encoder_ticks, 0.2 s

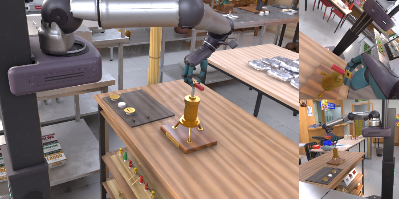R joints 28 87 67 58 124 -105 31, 553 -13 264, -1 0 -100, -100 6 1, 20, tips 15 28 125, 24 63 125, 6 64 125, -10 43 56, -22 42 51. Torso joints 941. Base. Camera -172 -894 750, 46 77 -45, 87 -49 5
2362,3034,2814,2713,3462,856,2398,20,15,28,125,24,63,125,6,64,125,-10,43,56,-22,42,51,941,0,0,2048

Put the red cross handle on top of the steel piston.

2359,3041,2810,2710,3459,862,2396,5,16,38,122,23,57,124,6,60,123,-10,42,56,-22,42,51,941,0,0,2048
